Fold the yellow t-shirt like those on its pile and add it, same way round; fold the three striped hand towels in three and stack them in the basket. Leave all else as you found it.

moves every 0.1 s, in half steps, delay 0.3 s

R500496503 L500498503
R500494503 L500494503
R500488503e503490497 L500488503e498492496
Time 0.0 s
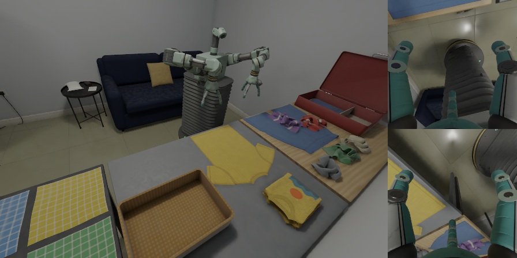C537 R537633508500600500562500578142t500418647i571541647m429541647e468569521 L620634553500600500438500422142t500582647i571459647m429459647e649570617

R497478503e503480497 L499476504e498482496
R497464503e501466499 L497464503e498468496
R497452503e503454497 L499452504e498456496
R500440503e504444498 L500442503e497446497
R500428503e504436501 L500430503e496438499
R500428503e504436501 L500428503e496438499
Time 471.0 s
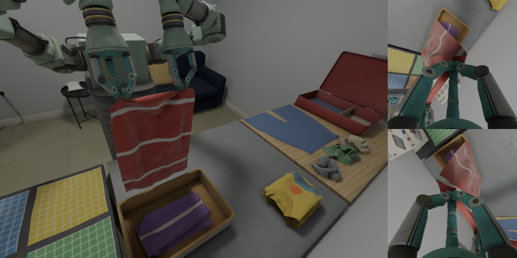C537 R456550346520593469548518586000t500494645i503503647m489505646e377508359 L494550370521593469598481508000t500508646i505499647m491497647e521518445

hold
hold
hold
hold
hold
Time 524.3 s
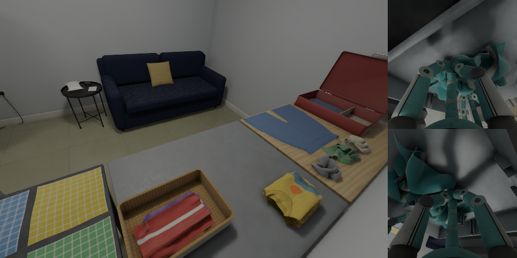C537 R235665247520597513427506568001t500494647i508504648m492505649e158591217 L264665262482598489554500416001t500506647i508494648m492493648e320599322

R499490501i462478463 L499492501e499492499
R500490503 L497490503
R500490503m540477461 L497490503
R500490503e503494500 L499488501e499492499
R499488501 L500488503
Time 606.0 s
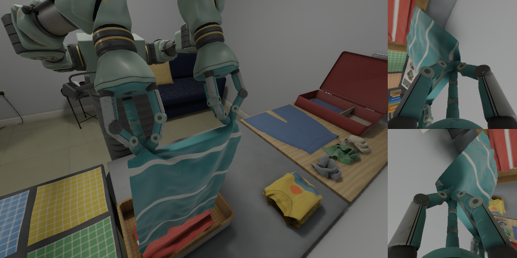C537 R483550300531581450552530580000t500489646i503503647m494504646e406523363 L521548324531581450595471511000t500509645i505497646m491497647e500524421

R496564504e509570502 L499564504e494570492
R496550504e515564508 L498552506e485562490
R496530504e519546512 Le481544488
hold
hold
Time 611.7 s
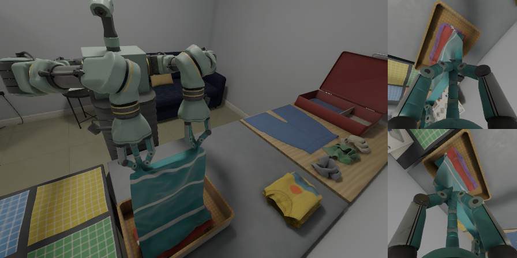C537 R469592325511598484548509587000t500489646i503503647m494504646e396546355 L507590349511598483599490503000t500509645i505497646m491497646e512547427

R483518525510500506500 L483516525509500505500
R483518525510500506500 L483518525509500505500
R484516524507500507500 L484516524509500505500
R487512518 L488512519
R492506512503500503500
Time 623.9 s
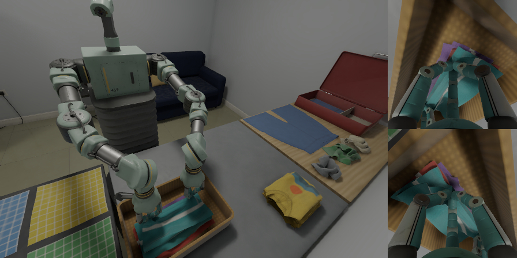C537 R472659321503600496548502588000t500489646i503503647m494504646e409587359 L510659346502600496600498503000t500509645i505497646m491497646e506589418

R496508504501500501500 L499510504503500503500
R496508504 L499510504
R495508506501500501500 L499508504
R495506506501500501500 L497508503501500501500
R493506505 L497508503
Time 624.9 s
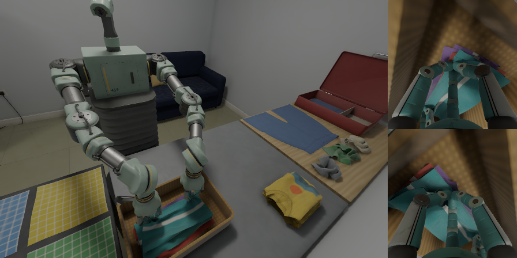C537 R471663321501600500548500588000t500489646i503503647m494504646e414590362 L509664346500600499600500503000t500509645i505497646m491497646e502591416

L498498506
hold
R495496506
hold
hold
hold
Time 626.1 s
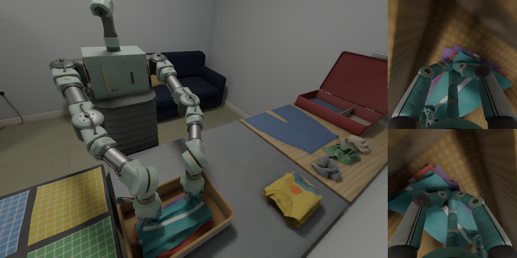C537 R471664321500600500548500588000t500489646i503503647m494504646e416590364 L509665346500600500600500503000t500509645i505497646m491497646e500592415

R492496506 L496496507
hold
hold
hold
hold
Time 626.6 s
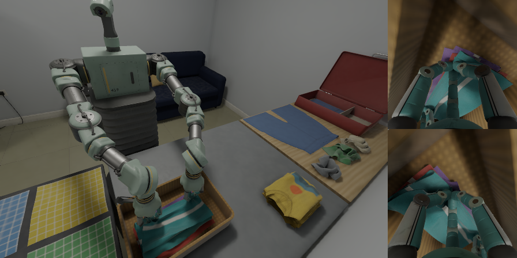C537 R471664321500600500548500588000t500489646i503503647m494504646e415590363 L509665346500600500600500503000t500509645i505497646m491497646e501592416

R493498507 L499498504
L499500504
R492500506
R493500505 L496502504
R493500505
R495500506
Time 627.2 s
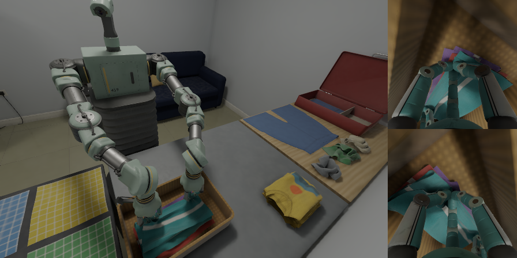C537 R471664321500600500548500588000t500489646i503503647m494504646e415590363 L509665346500600500600500503000t500509645i505497646m491497646e501592416

hold
L498498506
hold
hold
Rt500525483i470481469m531482472 Lt500477484i471517472m533517472
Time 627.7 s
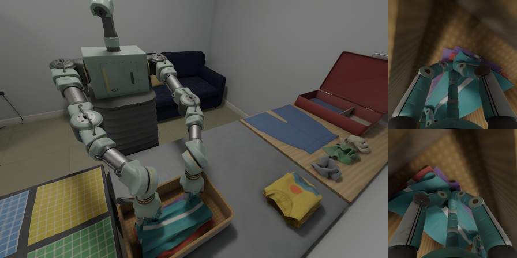C537 R471665321500600500548500588000t500489646i503503647m494504646e415591364 L509665346500600500600500503000t500509645i505497646m491497646e500592415

Rt500510492i488491486m514492488 Lt500492493i487507488m516508487
Rt500491499i511505498m492504499 Lt500510500i509495499m495495498
Rt500484501i520510500m483510501 Lt500517501i518490501m487490500
Rt500482502i522512502m480511502 Lt500519503i520488502m484489502
Rt500488502i515509502m486508502 Lt500513502i515491502m487492502
Rt500493501i506504501m494503501 Lt500507501i506497501m495497501
Rt500497500m499501500 L498496506i500500501
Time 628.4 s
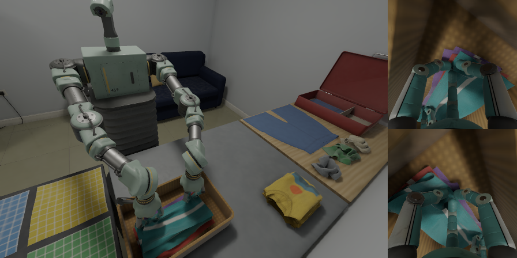C537 R471665321500600500548500588020t500480646i514508645m485508645e415591364 L509666346500600500600500503019t500520645i514492645m485492645e500592415

Ri499500500 L499498507t500501500i498501500m502501500
R495498506t500500499i499499500m502499500 Lt500491497i489506496m510506496
R492498506t500507498i493496497m507496497 Lt500483494i482510491m518511491
R490500505t500513496i486491494m515492494 L499498507t500482493i480511489m520511489
R489500504t500519493i479488489m521488489 L499498507t500505502i507496503m493496503
R487500502t500513495i486492493m514492493 L501500508m486492507
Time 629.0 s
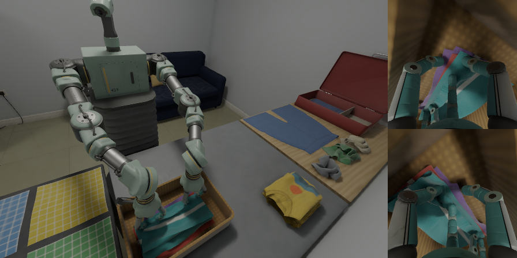C537 R471665321500600500548500588040t500470646i524514647m476514646e415591364 L509666346500600500600500503034t500527646i521488646m479488646e501592416

R486500501t500504499i496498499m504497499 L501500508t500514506i517490508m483490508
R485500502t500485506i516510508m483510508 L501500508i508496503m492495503
R486500501i516510508 L502502507
R486500501 L502500507t500503501
R487500502t500494502 L502500507
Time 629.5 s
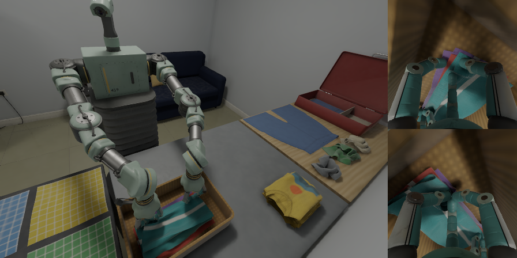C537 R470666321500600500548500588002t500488640i507504639m493503639e415591363 L510666347500600500600500503031t500524646i520488646m480489646e501593416

R487502502m495503502 L502500507
R486500501t500496501 L503500508
R487500499t500496501m496503502 Lm499500501
R486500498t500495502 L503500508
R486500498m496502501
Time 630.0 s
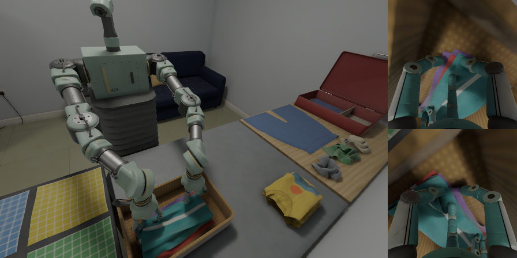C537 R469666320501600500548500588035t500475646i523513647m479512646e413592362 L510666347500600500600500503036t500526647i523487647m478486646e501593416

R484500500m497501501 L502500507m499502500
R484500500t500496501 Lt500500501
R487500499
R489500501m499499500 Lt500499500m500503500
Rm500498500
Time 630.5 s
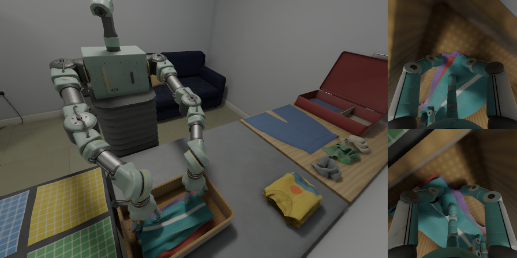C537 R467666319501600500548500588039t500473647i523513647m475515647e411592361 L511666347500600500600500503038t500527647i523487647m477485647e502593417

Lm500503499
Rm501497500
Lt500500499
Rm501497499 Lm500502500
Rm502497499
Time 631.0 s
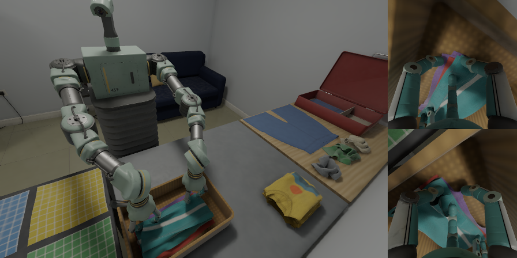C537 R467666319501600500548500588039t500473647i523513647m475515647e410592360 L511666347500600500600500503037t500526647i523487647m477487646e502593417

Lm501501500
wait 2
R492486503 L498486506
R490474502500502503500m502499500 L498474506
R492462501 L498462506t500500501m501501501
R495456503t500499501m501500500 L498456506m500500501
R493452507t500502500m500501500 L498452509m500499500
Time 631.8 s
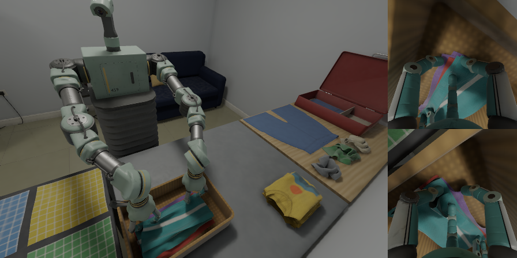C537 R467666319501600500548500588038t500473647i523513647m476513647e410592360 L511666348500600500600500503036t500526646i523487647m477487646e502593417

R491450508t500503499m499501500 L501448511
R489448506 L502448513
R488448505 L501446511
R488446505 L501446511
R488446505 L502446513
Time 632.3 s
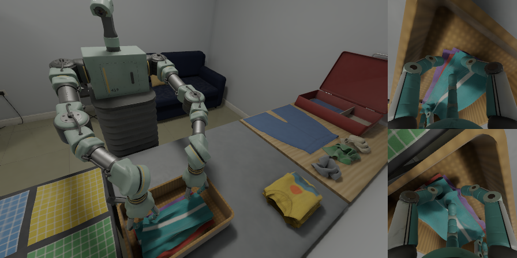C537 R466659319499600500548500587038t500471647i523513647m477513647e407587357 L512659348500600500600500503036t500526647i523487647m478488647e506589418

R488446505 L501446514
R488448505 L501450514
R490462505 L501462511
hold
R496490504
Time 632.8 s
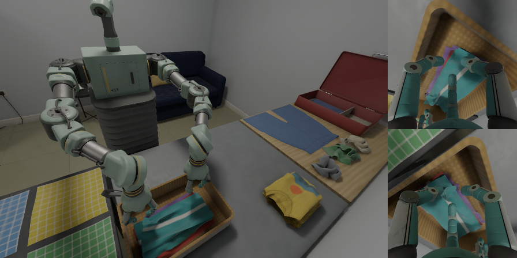C537 R464650319499600500548500587038t500473647i523513647m477513647e403581354 L512649350500600500600500503036t500526647i523487647m478487646e510583420

hold
hold
hold
R497496503
R499496501 L499496501
R500498500
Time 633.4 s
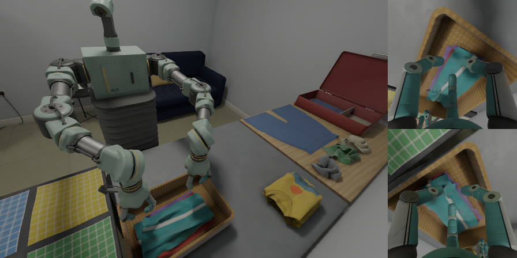C537 R463645319499600500548500587038t500473647i523513647m477513647e401578353 L512645350500600500600500503036t500526647i523487647m478487646e512580422

hold
hold
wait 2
R499502504499490499500t500505500i496497500m504498500
R502510504499482499500
R503516503497474500500t500505500i495497500m504498500
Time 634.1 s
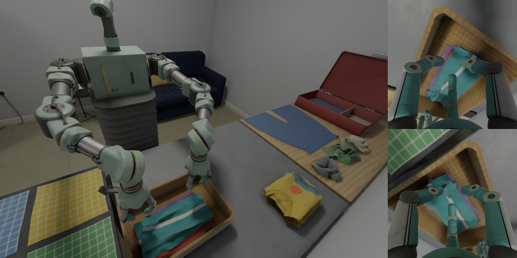C537 R464645318499600500548500587038t500473647i523513647m477513647e402578353 L513645350500600500600500503036t500526647i523487647m478487646e511580421

R504518504497472500500t500505500i495497500m504498500
R504518504497472500500t500505500i495497500m504498500
R504518504497472497500t500505500i495497500m504498500
R503518503497472497500t500505500i495497500m504497500
R503518503497472497500t500505500i495497500m504497500
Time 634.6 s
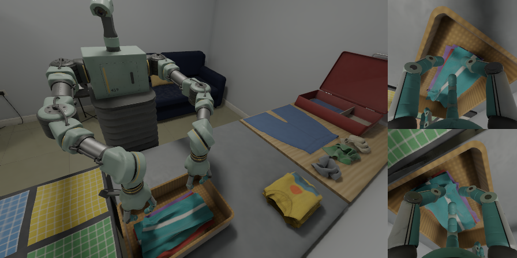C537 R464647318500600499539501592027t500478647i518510647m481511647e403579354 L513645350500600500600500503036t500526647i523487647m478487646e511580421

R504518501496470499500t500505500i495497500m504497500
R504518501496470499500t500505500i495497500m505498500
R504518504496470499500t500505500i495497500m505498500
R504518504497472497500t500505500i495497500m505498500
R504518504499472499500t500505500i495497499m505497500
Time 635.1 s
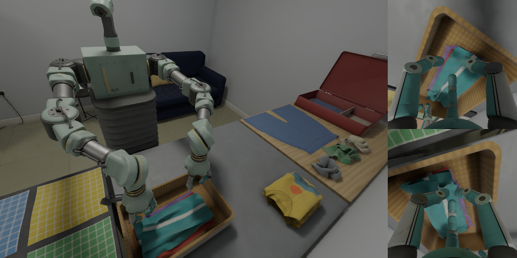C537 R466651318501600498521502598012t500486647i511506647m486508647e404582355 L513645350500600500600500503036t500526647i523487647m478487646e511580421

R503518503499474499500t500505500m505497500
R503520503499480499500m505497500
R500522503t500504498i494496497m505497497
R497522503t500505497i492495496m506496496
R497522503t500506497
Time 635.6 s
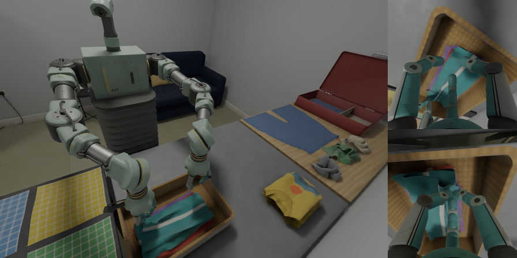C537 R467655318502600496502504600000t500492647i506504648m492505647e405584355 L513645350500600500600500503036t500526647i523487647m478487646e511580421

R495522503
R497522503i493496496
R497524503
R497522503t500515491i479488486m519489487
R496516504t500526483i468481472m530483474
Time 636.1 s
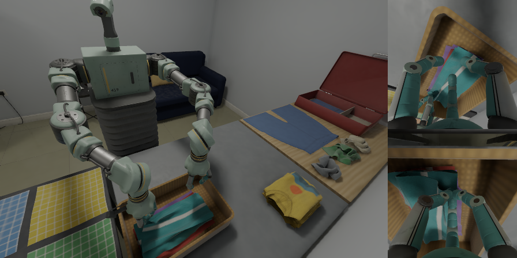C537 R468660318503600496497504600000t500493647i506504648m493504647e406587357 L513645350500600500600500503036t500526647i523487647m478487646e511580421

Rt500530477i463478462m536480465
hold
Ri464478463
Rm534480466
Rt500528479
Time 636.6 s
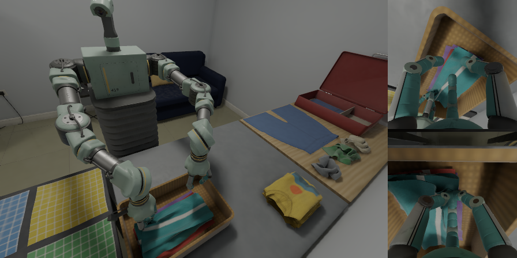C537 R468664318503600496497504600000t500495646i504504647m494503647e408590358 L513645350500600500600500503036t500526647i523487647m478487646e511580421

hold
R496498504
R496500504
hold
R496502504
hold
R496502504
R496502504
hold
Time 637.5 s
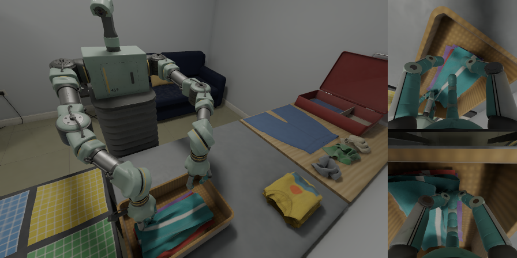C537 R468665318503600496497504600000t500495646i504504647m494503646e408590358 L513645350500600500600500503036t500526647i523487647m478487646e511580421

R496500504
hold
hold
hold
R495498503
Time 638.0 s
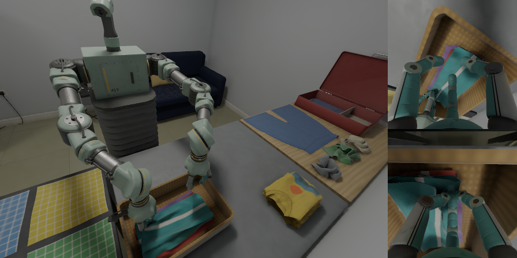C537 R468666318503600496497504600000t500495646i504504647m494503646e408591359 L513645350500600500600500503036t500526647i523487647m478487646e511580421

R492498503
R489500501
R486500501
R484498500
R484498500
R484498500
R486500498
R486500498
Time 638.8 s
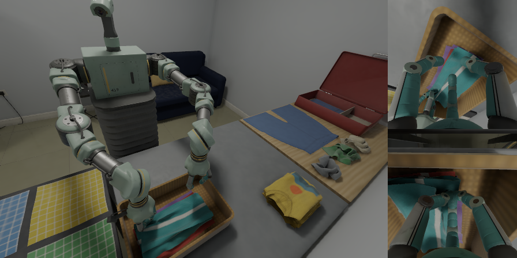C537 R467666317503600496497504600000t500495646i504504647m494503646e407591358 L513645350500600500600500503036t500526647i523487647m478487646e511580421

R486500498
R484500500
R484500500
R483500498
R483500498
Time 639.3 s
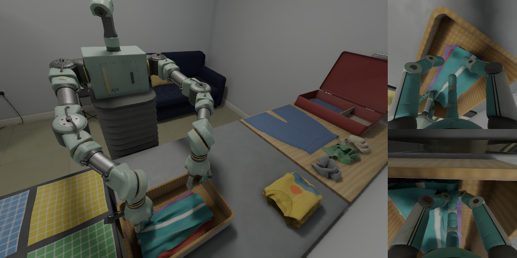C537 R465666316503600496497504600000t500495646i504504647m494503646e405591357 L513645350500600500600500503036t500526647i523487647m478487646e511580421

R486500498
R486500498
R487500499
hold
hold
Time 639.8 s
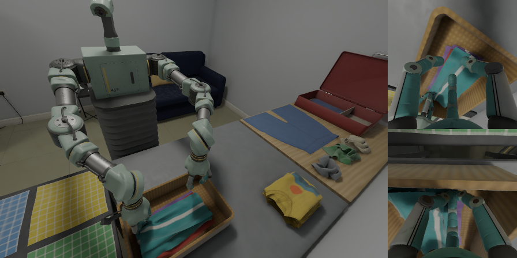C537 R463666315503600496497504600000t500495646i504504647m494503646e403591355 L513645350500600500600500503036t500526647i523487647m478487646e511580421

hold
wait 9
R496488504
R496478504499500501500
R496468504
R500462506499502501500
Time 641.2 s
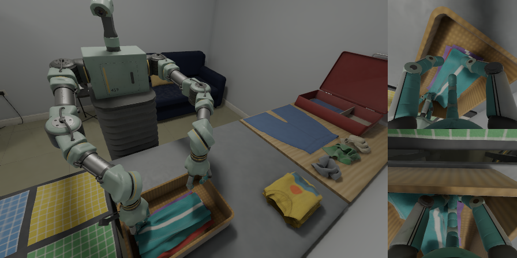C537 R462666315503600496497504600000t500495646i504504647m494503646e402591355 L513645350500600500600500503036t500526647i523487647m478487646e511580421

R502456507500506500500
R502454507500514500500
R502454510503518500500
R501454508503522500500
R502456510503522500500i465478464
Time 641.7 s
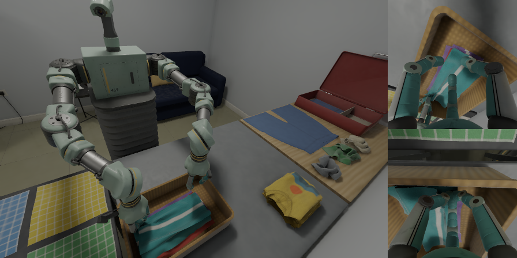C537 R462662315502600495498505600000t500495646i504504647m494503646e401587354 L513645350500600500600500503036t500526647i523487647m478487646e511580421

R502456510503522500500
R498456514501528501500
R494456519503534503500t500523484i470482472m529483474
R489456522503540503500t500517488i477486480m523487482
R486456525504544501500t500511493i484490488m515491489
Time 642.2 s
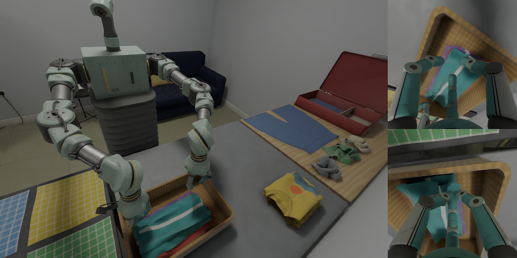C537 R463654316502600496511503599000t500495646i504504647m494503646e401583353 L513645350500600500600500503036t500526647i523487647m478487646e511580421

R487456526504544501500t500504497i492495495m507496496
R487458526504542501500t500501498i496498497m502498497
R491468519504532501500
Rm503498497
hold
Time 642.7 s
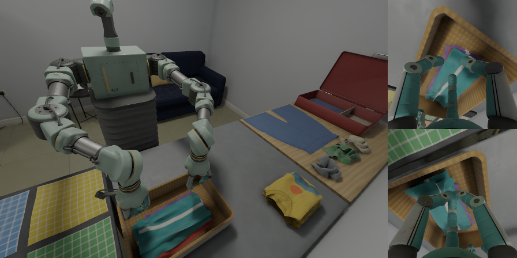C537 R462646319500600498535502594000t500494646i505504647m494503647e398578351 L513645350500600500600500503036t500526647i523487647m478487646e511580421

hold
hold
hold
hold
R495486509500502500500t500496502i502502501m498501502 L495484509500496500500t500508499i506496499m493496500
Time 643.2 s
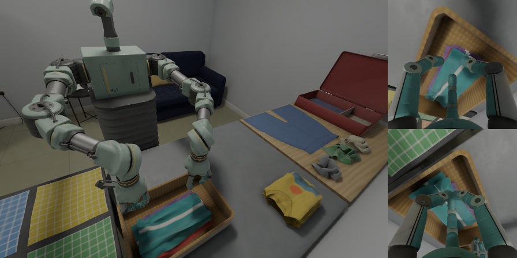C537 R461642321500600500548500588000t500492646i505504647m492504646e396576351 L513645350500600500600500503036t500526647i523487647m478487646e511580421

R494476513500506500500t500471508i528517508m473516508 L490472515500494500500t500516499i514492499m486492500
R491466519499510499500t500439505i552531506m446532505 L488460519500490500500t500523500i520488500m479488501
R491462519499510499500t500435500i559534499m440535498 L486456522500488500500t500526500i524486500m476486500
R491460522499512499500t500451493i546526492m456526493 L486456522500488500500t500527500i525485500m475485500
R493460520500510500500t500475493 L484456521500488500500t500526500i525485500m475485500
R493462520500512500500t500490496i511505495m492505496 L486456522500490500500t500523500i522487499m477487499
R493462520500512500500t500497499 L484456524500490500500t500514500i515491499
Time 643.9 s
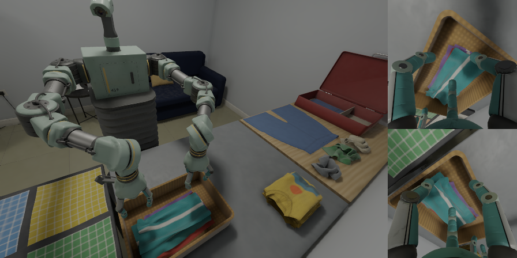C537 R460639323500600500551500586099t500441653i547529655m450529654e394574350 L511641352500600500600500507079t500548647i541477647m459477647e514577423

R489468528500512500500 L480464528500488500500t500507500
R484472536500512500500t500501500 L477470535500486500500t500505499
R480478541500514500500i499499500m501500500 L473476540500486500500t500503499
R477480544500514500500 L472480544501486501500
R477482544500514500500 L472480544500486500500
